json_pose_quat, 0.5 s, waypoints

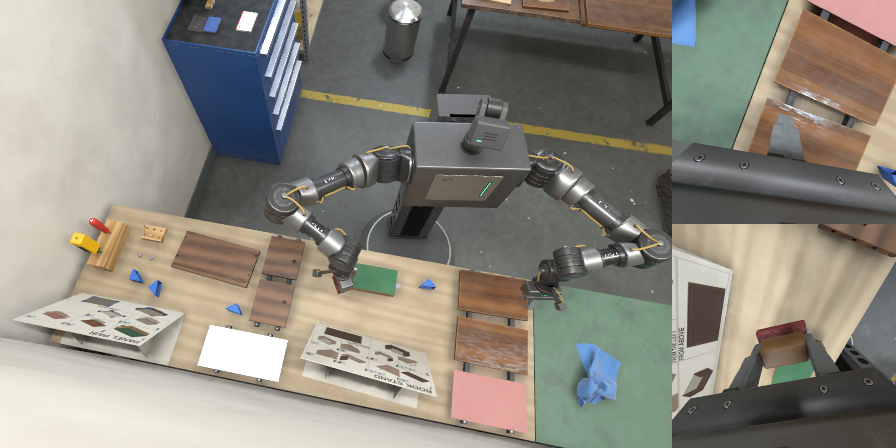R 401 -390 162, 0 0 -100, -94 -35 0, 56. L 466 280 142, 34 0 -94, 0 -100 0, 0. Base. Camera 768 -419 1518, -40 0 -92, -2 100 1
{"right": {"position": [0.401, -0.390, 0.162], "rotation": [0.001, -0.820, 0.572, -0.001], "gripper": 0.056}, "left": {"position": [0.466, 0.280, 0.142], "rotation": [0.000, -0.985, 0.000, -0.174], "gripper": 0.000}, "base": [0.000, 0.000, 0.000]}

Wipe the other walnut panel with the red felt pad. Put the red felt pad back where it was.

{"right": {"position": [0.409, -0.428, 0.134], "rotation": [0.000, -0.783, 0.623, -0.001], "gripper": 0.047}, "left": {"position": [0.466, 0.281, 0.142]}}
